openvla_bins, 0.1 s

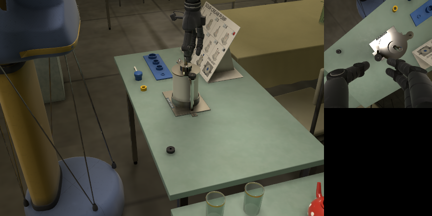R 116 -213 1418, 3 83 56, 40 -52 76, 44, tips 0 -34 176, 15 33 178, -15 33 178. Base. Camera 876, -3 -83 -55

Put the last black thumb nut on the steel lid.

125 136 123 125 106 113 73 128 128 128 128 128 128 128 128 128 128 128 128
